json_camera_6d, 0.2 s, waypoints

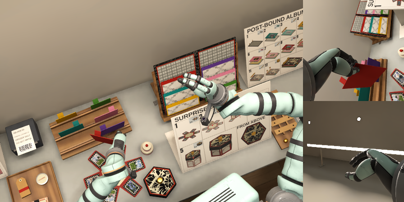R 85 -56 1081, -91 -38 -17, 23 -10 -97, 25, tips 12 20 104, 20 58 105, 5 58 105. L -128 146 1505, -27 5 96, -27 96 -13, 0, tips 13 -33 104, 20 -43 105, 5 -44 105. Base. Camera 1676, 0 -42 -91
{"right": {"position": [0.085, -0.056, 1.081], "rotation": [-0.350, 0.919, -0.181, 0.225, -0.105, -0.969], "gripper": 0.025, "thumb": [0.012, 0.020, 0.104], "index": [0.020, 0.058, 0.105], "middle": [0.005, 0.058, 0.105]}, "left": {"position": [-0.128, 0.146, 1.505], "rotation": [0.926, 0.290, 0.244, -0.266, 0.956, -0.128], "gripper": 0.000, "thumb": [0.013, -0.033, 0.104], "index": [0.020, -0.043, 0.105], "middle": [0.005, -0.044, 0.105]}, "base": [0.000, 0.000, 0.000]}

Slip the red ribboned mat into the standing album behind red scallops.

{"right": {"position": [0.081, -0.062, 1.088], "rotation": [-0.260, 0.929, -0.263, 0.162, -0.226, -0.960], "gripper": 0.025, "thumb": [0.012, 0.020, 0.104], "index": [0.020, 0.058, 0.105], "middle": [0.005, 0.058, 0.105]}, "left": {"position": [-0.102, 0.148, 1.493], "rotation": [0.896, 0.406, 0.180, -0.392, 0.914, -0.106], "gripper": 0.000, "thumb": [0.014, -0.042, 0.100], "index": [0.019, -0.038, 0.103], "middle": [0.005, -0.039, 0.103]}, "base": [0.000, 0.000, 0.000]}
